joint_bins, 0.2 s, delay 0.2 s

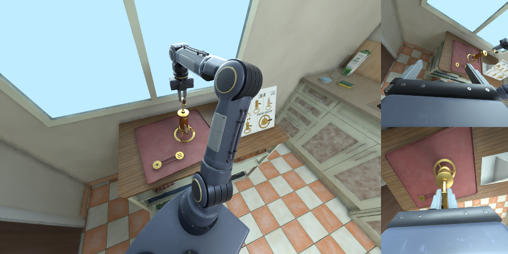R joints 29 15 13 74 -23 85 -162, 439 -440 316, 0 0 -100, -56 -83 0, 14. L joints 45 -30 14 97 36 86 137, 324 263 500, 58 -47 -66, -30 -88 36, 110. Torso joints 572. Base. Head -47 49. Camera 24 -58 732, 45 -48 -76, -73 -68 0

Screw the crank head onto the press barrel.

129 129 128 130 128 125 128 0 128 128 128 128 128 128 128 255 128 128 128 128 128 128
